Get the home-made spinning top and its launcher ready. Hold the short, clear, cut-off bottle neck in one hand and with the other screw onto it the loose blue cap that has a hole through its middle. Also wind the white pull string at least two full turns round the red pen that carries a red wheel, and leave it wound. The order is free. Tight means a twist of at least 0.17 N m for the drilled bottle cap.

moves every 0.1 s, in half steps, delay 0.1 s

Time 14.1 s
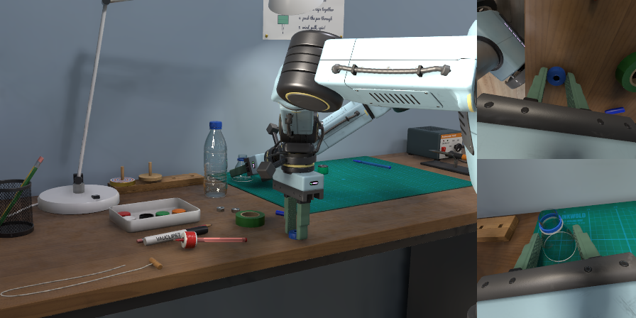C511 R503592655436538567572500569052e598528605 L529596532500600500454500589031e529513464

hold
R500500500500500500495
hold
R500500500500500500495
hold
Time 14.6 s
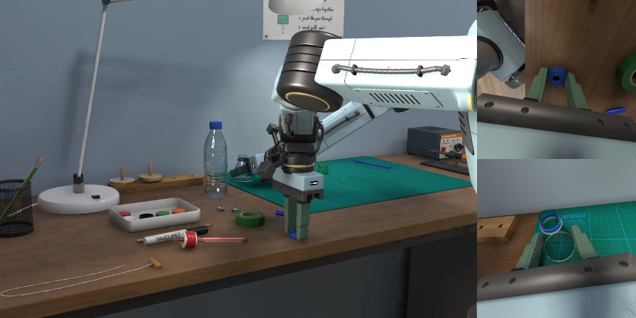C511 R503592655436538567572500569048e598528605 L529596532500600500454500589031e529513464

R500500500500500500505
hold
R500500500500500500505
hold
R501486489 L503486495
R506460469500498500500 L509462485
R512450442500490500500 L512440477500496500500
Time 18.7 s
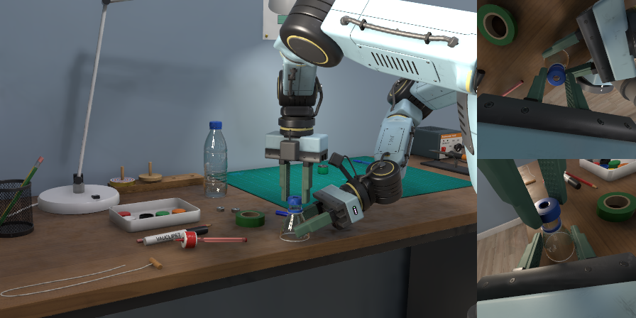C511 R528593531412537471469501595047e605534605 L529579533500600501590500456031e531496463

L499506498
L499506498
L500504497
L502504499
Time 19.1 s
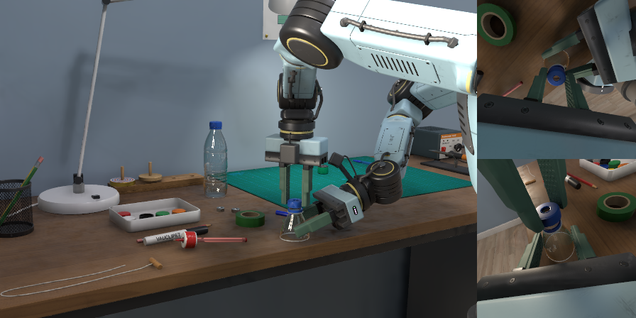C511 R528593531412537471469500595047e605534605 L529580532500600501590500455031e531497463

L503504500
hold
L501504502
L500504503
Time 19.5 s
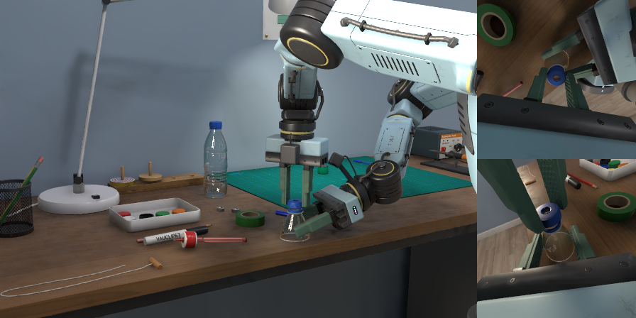C511 R528593531412537471469501595047e605534605 L529580533500600501590500455031e531497464

L498506501
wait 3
L500506500
hold
hold
R500500500502500499504 L500504500500548500504
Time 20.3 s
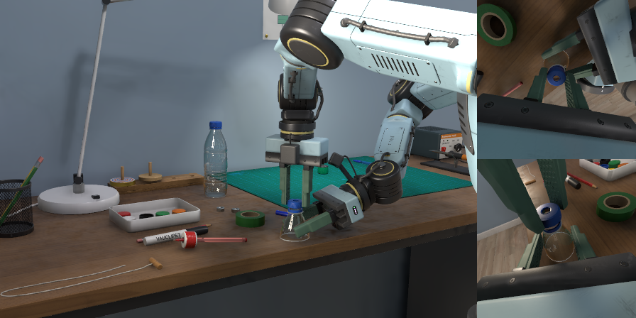C511 R528593531412537471469501595047e605534605 L529580533500600501590500455031e531497464

L500502500500596500500
L499502498502616499500
R500500500501500502500 L499502498502620499500
L499500498501620502500
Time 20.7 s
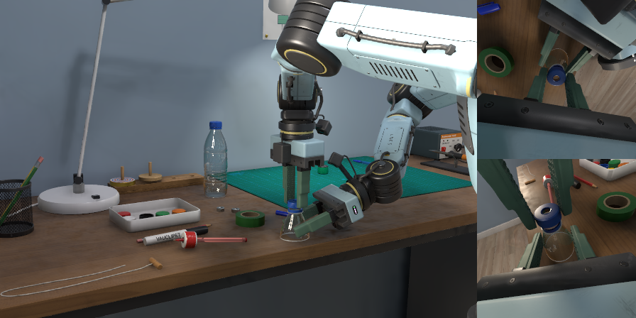C511 R528593531412537471469500595046e605534605 L529580532501600500531500405031e529501462

L500500500501618502500
R498498501 L499498498503618500500
L499498498503618500500
R500498500 L499498498501618502500
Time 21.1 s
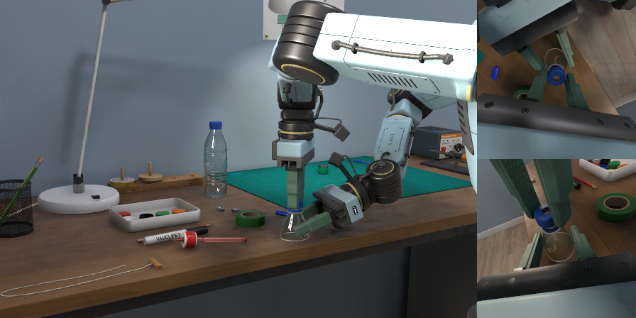C511 R527593531412537471469500595046e605534605 L528580532500600501447501415031e527504461

R500498500 L500500500500618500500
R500498500 L500500500500618500500
L498500501502620499500
R500498500 L498500501503618500500
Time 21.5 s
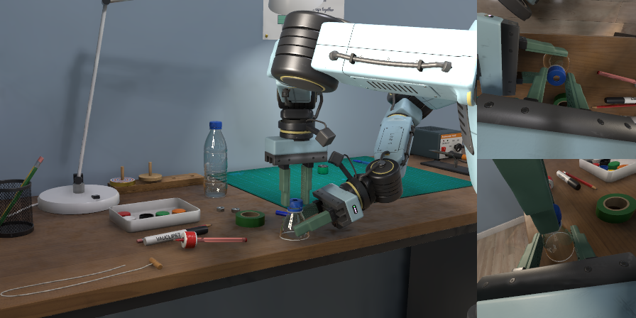C511 R527593531412537472469500595046e605534605 L528580532500600500401500487031e526507460

L498500501503618500500
L500500500503618500500
L500500500502618499500
L500502500500620500500
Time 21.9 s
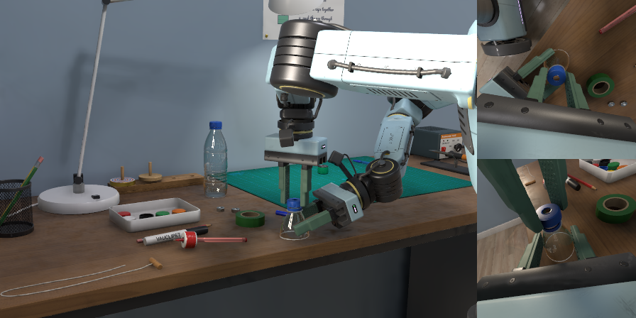C511 R527593531412537471469500595046e605534605 L528580532500600500427500568031e526509459

L500502503501618502500
L500500503503618500500
L501500502502618499500
L501502502500620500500
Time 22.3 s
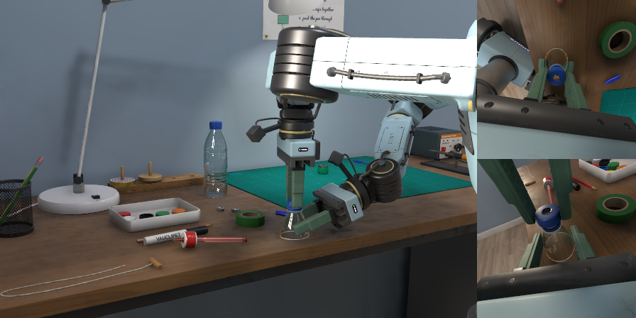C511 R527593532412537472469500595046e605534605 L528580532500600500505500600031e526511459

L501502502501618502500e501502502
L501500502503618500500
L501500502502620499500
L501502502500620500500
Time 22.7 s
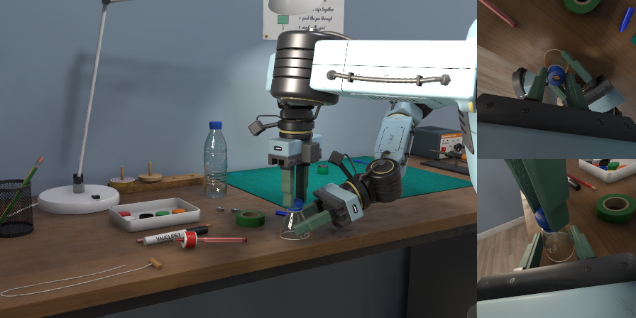C511 R527593531412537472469500595046e605534605 L528580533501600500580499559031e526512459

L503500500501610502500
L503500500503568500500
L500500500502526499500
hold
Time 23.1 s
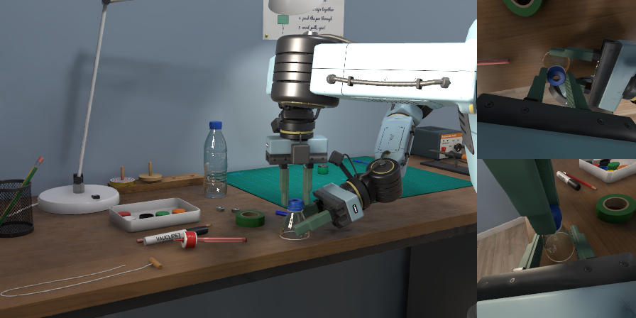C511 R528593531412537472469500595046e605534605 L528580533500600500599500510031e526513459

hold
L500500500500500500510
hold
hold
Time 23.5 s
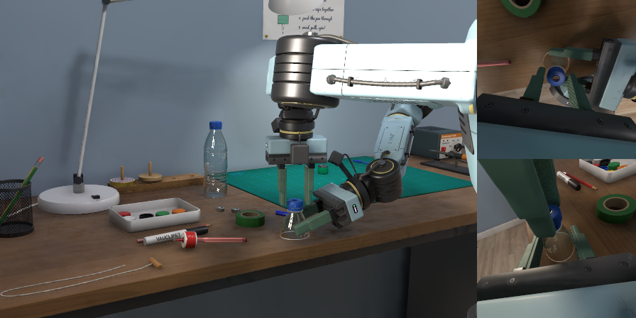C511 R527593531412537471469500595046e605534605 L528580533501600500599499510041e526513459

hold
L500500500500492500500
L500500500500450500500
L500500500497408500500
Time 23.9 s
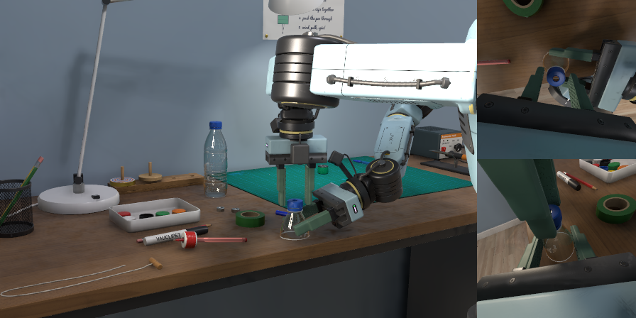C511 R527593531412537471469500595046e605534605 L529580533500600501597499526041e526513459

L500500497497388500500
L500500497497382500500
L500500500499380498500e502490499
L500500500500380500500
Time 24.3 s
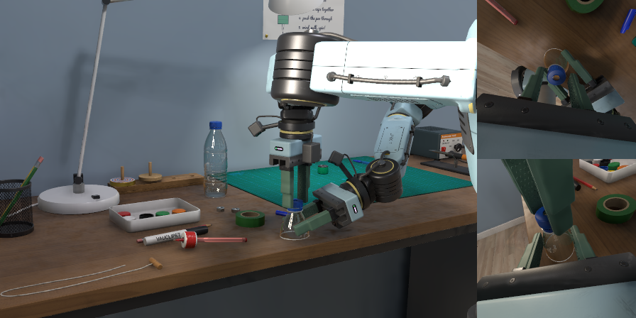C511 R527593531412537471469500595046e605534605 L528580532501600500544500590041e526512459

L500500500498382501500
L500500500497382500500
L500500500499382498500
L500500500500384500500
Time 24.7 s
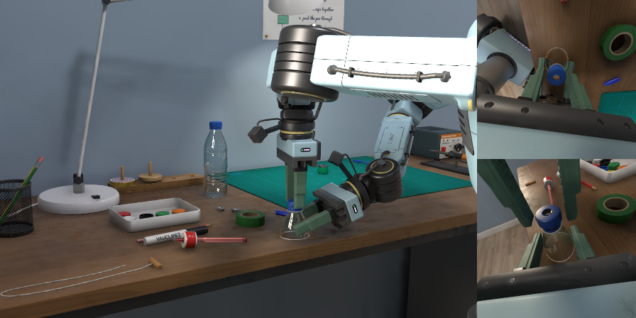C511 R527593531412537471469500595046e605534605 L528580532500600500458500591041e526510460

L500500500500382500500
L500500500497382500500
L500500500497382500500
L500500500499382498500
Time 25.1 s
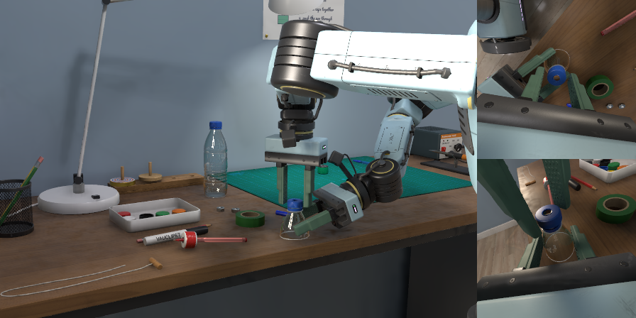C511 R527593531412537471469500595046e605534605 L528580532500600500403500526041e526508460

L500500500499382498500
L500500500498382501500e504486505
L501500502498382501500
L500500500499382498500
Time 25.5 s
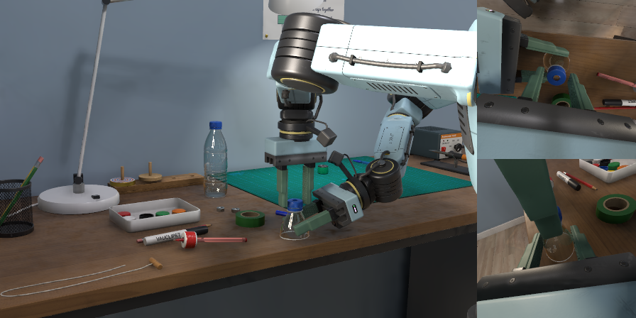C511 R527593531412537471469500595046e605534605 L529580533500600500419500441041e527506461

L499502498499382498500
L500500500497382500500
L500500500497382500500e508480507
L500500500498382501500
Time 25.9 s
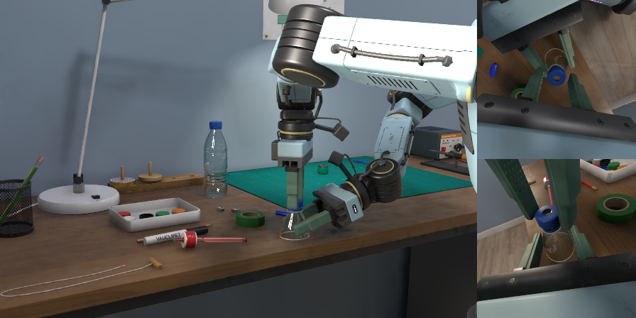C511 R527593531412537471469500595046e605534605 L528580532501600500494500400041e528503461

L500500500498382501500
L501500502499390498494
L500500500499430498500
L500500500500474500494
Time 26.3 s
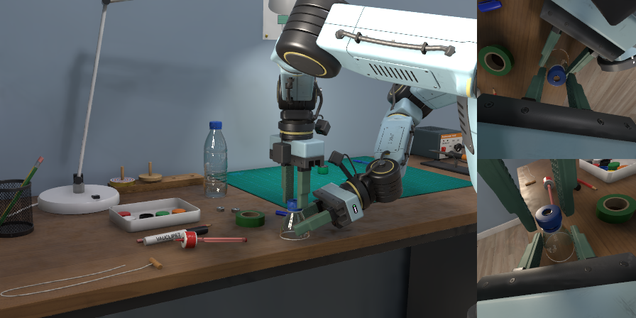C511 R527593531412537471469500595046e605534605 L529580533501600500562500422035e529500463

hold
L499500498500502500494
hold
L499500498500508500500
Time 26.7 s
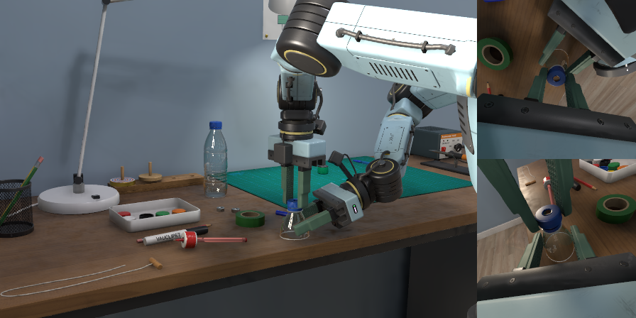C511 R527593531412537471469500595046e605534605 L528580532500600500563500423030e529500462

L500500500500548500500
L500500500501594502500
L500500500503614500500
L500500500503618500500
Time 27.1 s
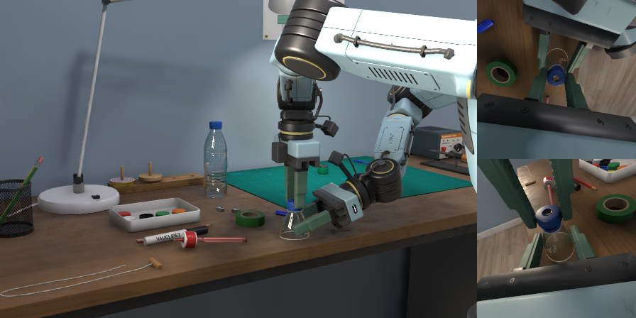C511 R527593531412537471469500595046e605534605 L529580532500600500512500401030e528502462

L500500500501618502500
L500500500501618502500
L500500500503618500500
L500500500502618499500
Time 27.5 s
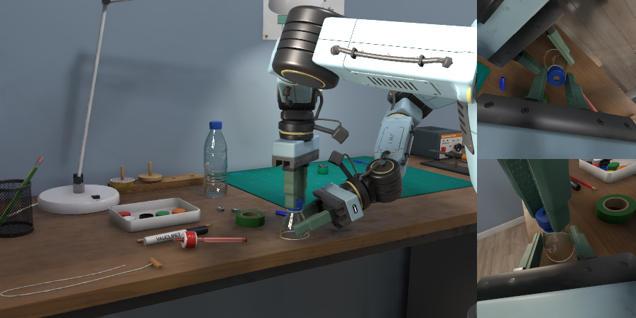C511 R527593531412537472469500595046e605534605 L528581532500600500431500428030e527506461

L500500500502620499500
L501500502503620500500
L501500502503618500500
L501500502503618500500
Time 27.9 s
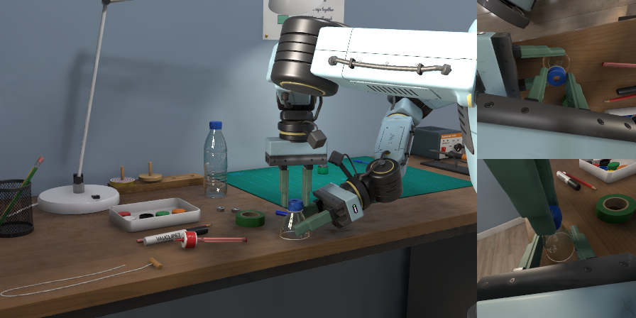C511 R528593531412537472469500595046e605534605 L528581532500600500400500508030e526508460

L501500502503618500500
L501500502500620500500
L500498500500620500500
L501500502502618499500
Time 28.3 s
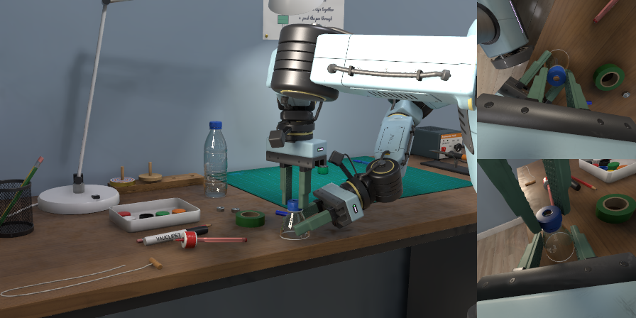C511 R528592532412537471469500595046e605534605 L528581532500600500443500582030e526510460

L500500500502618499500
L500500500503618500504
L500500500503620500500
R502500499500498500504 L500498500501622502500e500500500
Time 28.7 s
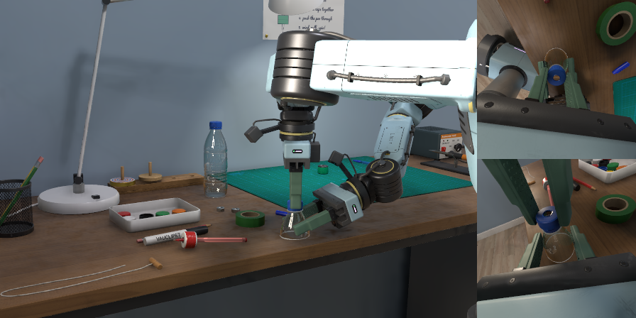C511 R527592532411537472470500595046e605534605 L529581532501600500526499596029e526512459

L500498500501620502500
L500498500503622500504
L500500500502622499500
R498500501500500500500 L500500500500610500504
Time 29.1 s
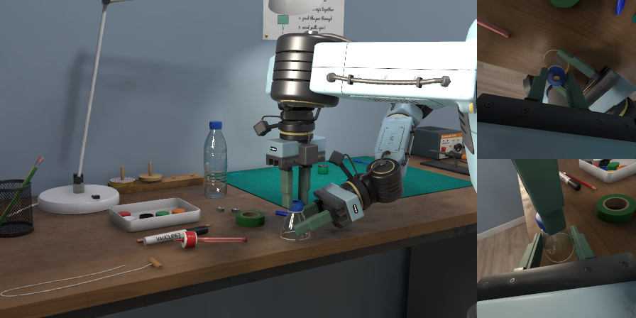C511 R528592531412537472470500595045e605534605 L528581533501600500591499540030e526513459

L500500500501570502500
L500500500501528502504
R500500497500496500500
R500500500
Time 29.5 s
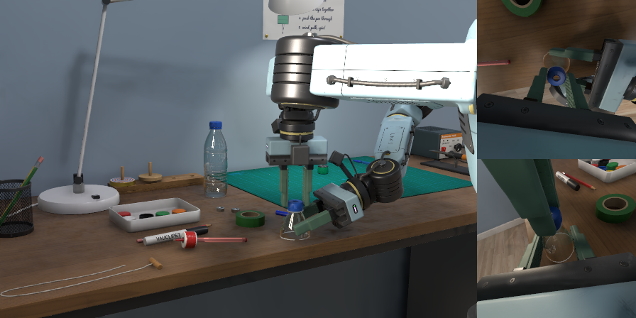C511 R527593531411537472470500595045e605534605 L529581532500600500599500510031e526513459

hold
hold
L500500500500500500519
hold
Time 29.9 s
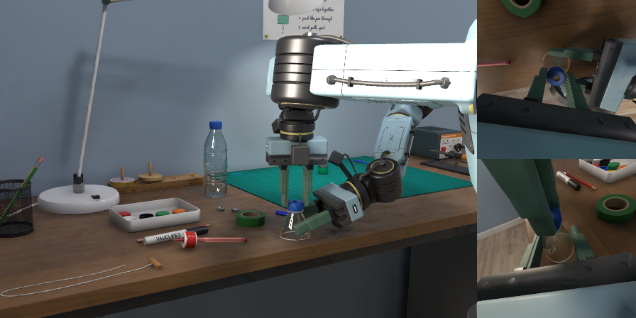C511 R527593531412537471469500595045e605534605 L529581533500600500599500511045e526513459

hold
hold
L500496500
L499478498
L502460493500496500540
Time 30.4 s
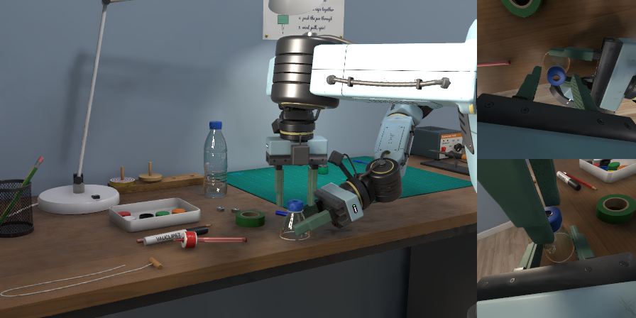C511 R527593532412537471469500595045e605533605 L529580533500600500599500510050e525512459

L509462470499482498500
R500496503500502500500 L517474445499466498500
R495474522 L520488427500454500500
R488452546500504500500 L523494420500448500500e469474433
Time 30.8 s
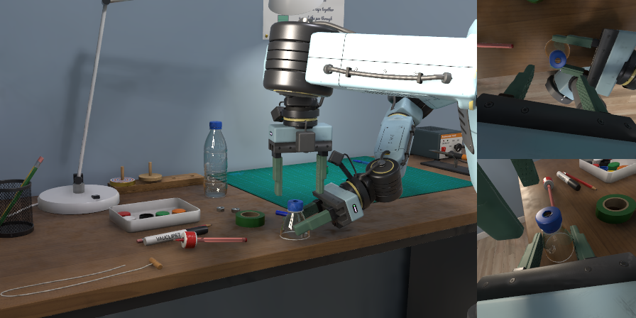C511 R527592532412537472470500595045e607532606 L531573524500600500596500528085e520507449

R484458575500514500500 L525496420499448498500
R477474599500526500500 L525496420499448498500
R476484610500530500500 L522498428499454498500
R476488613500532500500 L517498442497464500500
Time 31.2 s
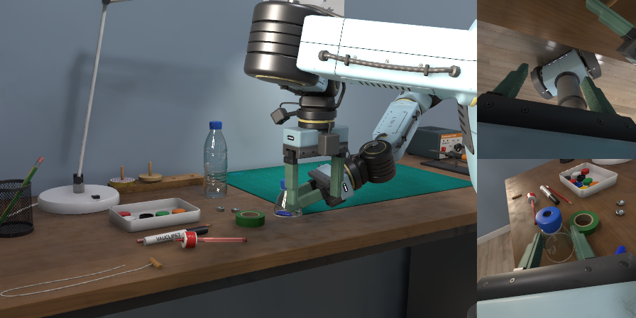C511 R523584550409537483482500598045e617525609 L536572507500600501579499562090e515502436

R477492614500532500500 L509500467497478500500
R477492611500532500500 L502500490
R477494611500532500500 L500500500
R477494611500532500500e504488502
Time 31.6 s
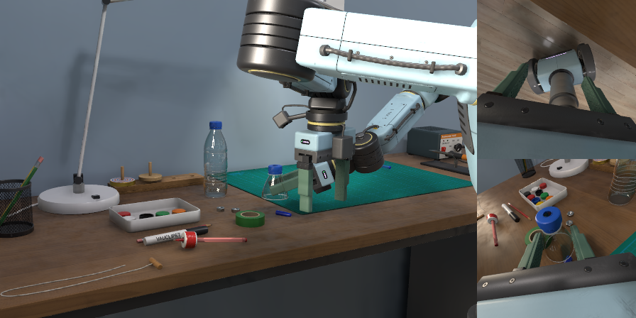C511 R518582574407538505506500600045e621522609 L538572501500600500569500572090e514502433

R477498609500532500500e496492501
R479500610500532500500e490494500
R480502609500532500500
R480502609500532500500
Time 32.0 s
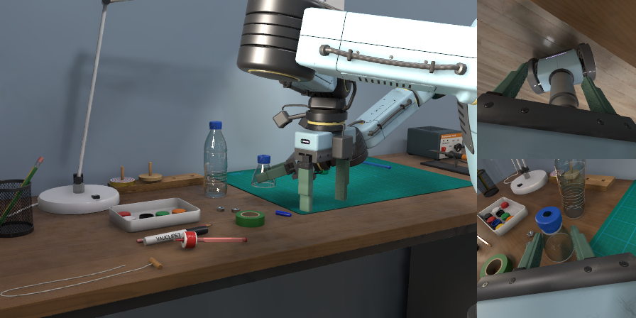C511 R513582598411537527529501596045e620521609 L538572501500600500570500572090e514502433

R480504609500532500500
R480506609500532500500
R482506608499530498500
R482508608499530498500
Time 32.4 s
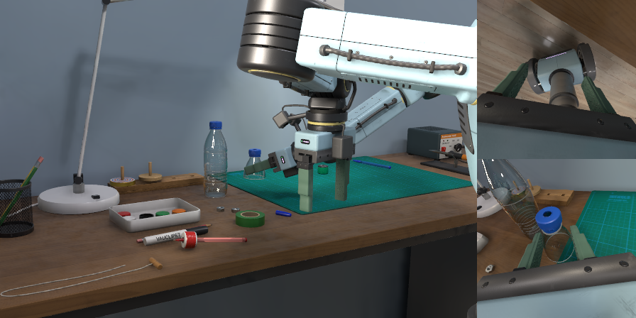C511 R508582622420537547551501586045e614522609 L538572501500600500570500572090e514502433

R483510609500532500500
R482514605500532500500e446508490
R485522589500524500500
R487526570500516500500
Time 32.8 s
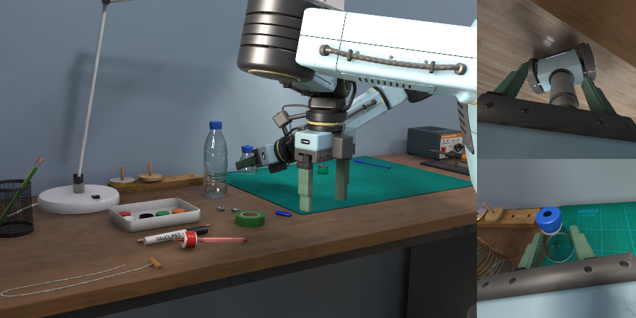C511 R504585645432538563569501573045e604524607 L538572501500600500570500572090e514502433

R492536548
R494538528
R497528513
hold
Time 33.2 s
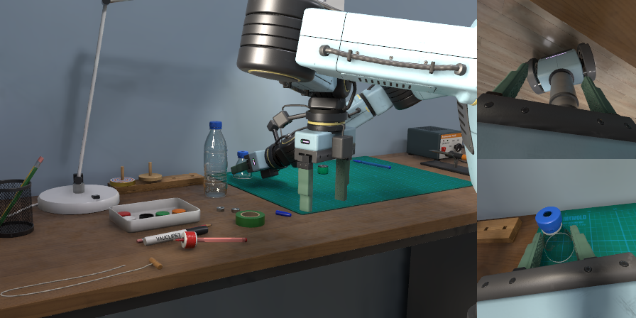C511 R503592655436538567572501569045e598528605 L538572501500600500570500572090e514502433

hold
hold
R502504499499500498535
hold
hold
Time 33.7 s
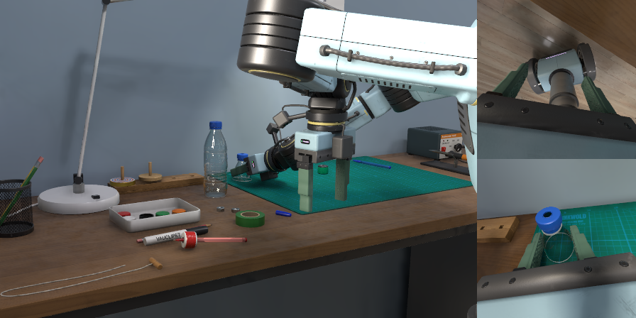C511 R503592655436538567572501569053e598528605 L538572501500600500570500572090e514502433

hold
R500498500
hold
R505496493
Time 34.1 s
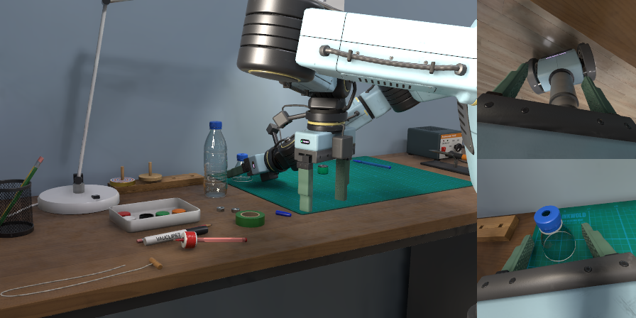C511 R503592655436538567572501569080e598528605 L538572501500600500570500572090e514502433

R516490482
R530480470500500500510
R538474461
R543466455
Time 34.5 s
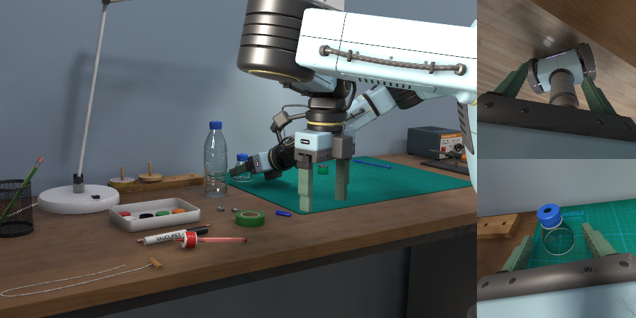C511 R507590650436538567572501569090e606525607 L538572501500600500570500572090e514502433

R543456452
R542454456
R535460461
R523472474
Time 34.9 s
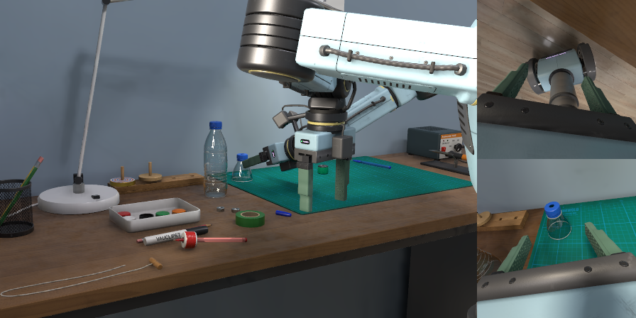C511 R517581640436538567572501569090e617520609 L538572501500600500570500572090e514502433

R510488490
hold
R500500500
hold
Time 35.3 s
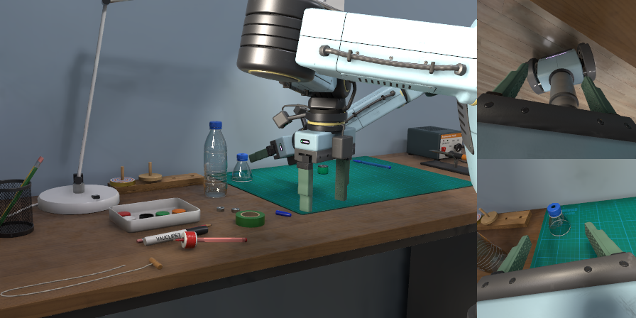C511 R519578638436538567572501569090e619520609 L538572501500600500570500572090e514502433

R494500487502496499494 L491498489502496499494
R483502460501490494500 L475496469502486496500
R472502430498484491494 L457494447504478492494
R464502411497480490500e473496499 L445492432505472491500
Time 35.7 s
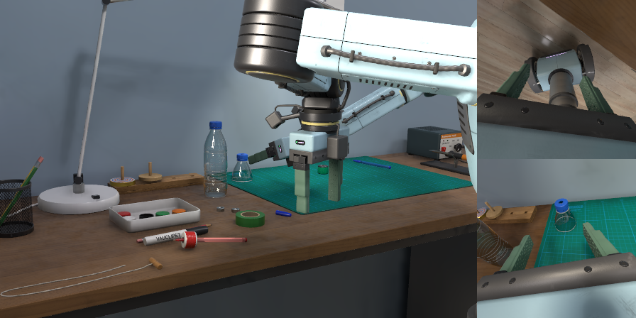C511 R515578630433541562567499574079e617520609 L533571495503600502563497578078e513502424

R462504402498476488494e468496498 L437490425505468491494
R461504401498474488500e463498496 L435492424505466491500
R462504399498476488494 L438490424504466489494
R461502398498476488500 L437490422504466489500
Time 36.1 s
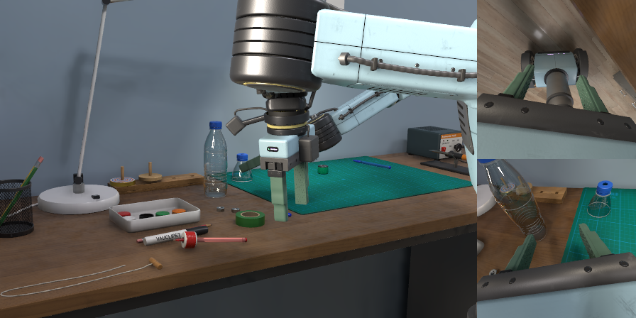C511 R507579609427547549553494585067e609519609 L520569479509599508541489590066e513503401

R461504398497474487494 L435490424505466491494e521502408
R463504401497474487500 L437490425505468491500e524502419
R464504398498476488496 L435490424505468491494e526506425
R462504397498476488500 L434490425506466488500e527510432
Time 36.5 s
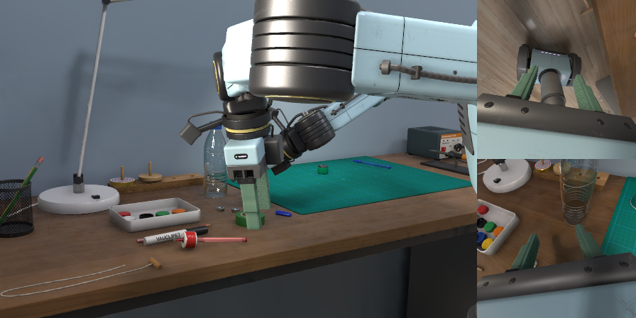C511 R499580586424555534536491593057e598519606 L506567462514598515516482597054e518504382

R462504399497476487500 L434492425504466489494e527504442
R465504402496476488500 L435492426505468491500
R465504402497476490500 L437490425505468491500
R465502400498474488500e434486466 L437488425505466491500
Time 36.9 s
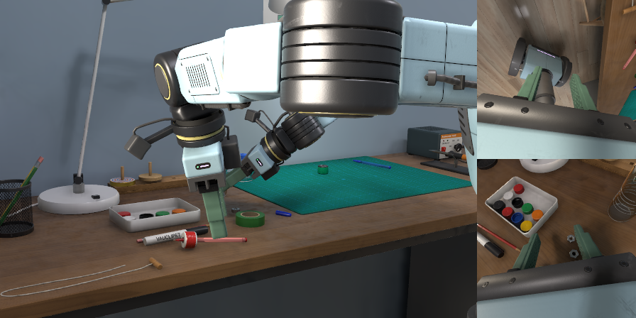C511 R491581564424562520518491598057e585519601 L492565445517596524490478597048e524506371

R464502398498474488500 L440490433504470492500
R464504398497476487500 L448492442504474492500
R465504400497476487500 L464496459503482495500
R466502401497476490500 L483498483
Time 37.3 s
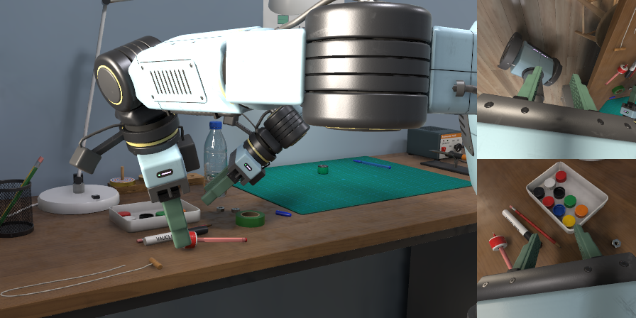C511 R483582542428570505498491600057e570516591 L481563433518594530470476592048e527508366

R466502401497476490500
R466502401498476488500
R466502398497474487500
R468504400497474487500
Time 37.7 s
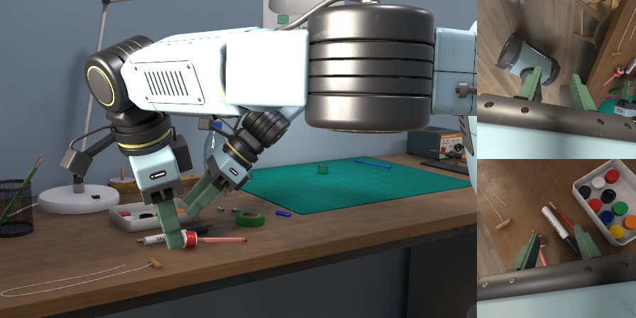C511 R476582521435576491479494598057e558514579 L480563432517594530470476592048e527508366

R466502398498476488500
R466502398497476490500
R468502407497478490500
R475502425498480491500
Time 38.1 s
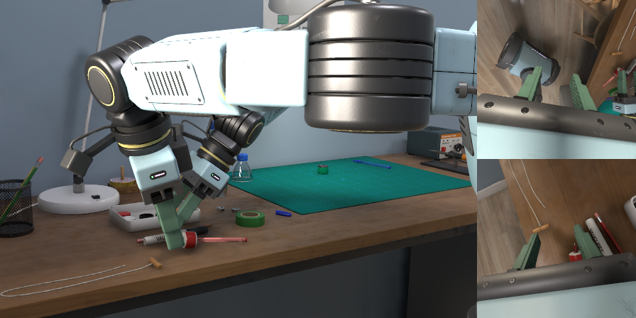C511 R469583499445581479462498593057e548514563 L481563432517594530470476592048e527508366

R483500447498486494500e479502452
R494500477
hold
hold
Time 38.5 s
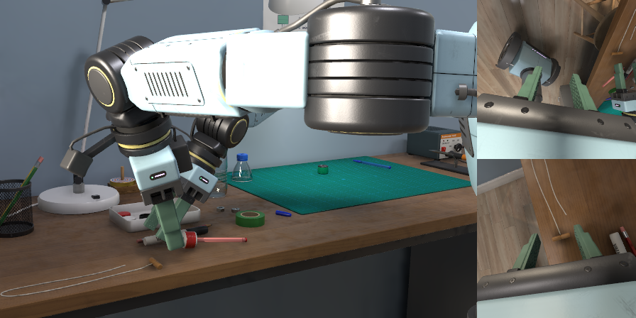C511 R467583492448582475457500590057e546514556 L481563432517594530470476592048e527508366

hold
hold
R500532503500490500500
R499560506500482500500
R494566502500486500500
